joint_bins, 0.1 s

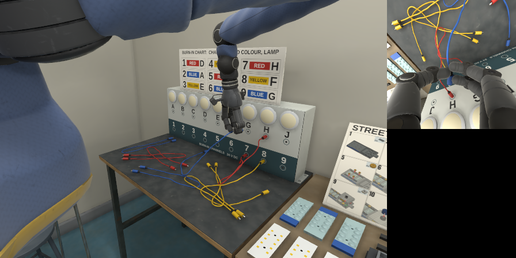R joints 109 52 -118 114 -78 -3 118, 705 -378 206, 8 -13 -99, 85 53 0, 0, tips 0 -13 159, 15 4 160, -15 12 160. Torso joints 772. Base. Camera -148 -495 511, 89 30 -33, 32 -95 -1

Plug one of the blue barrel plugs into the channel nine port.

130 139 125 132 129 124 106 0 128 128 128 128 128 128 128 128 128 128 128 128 128
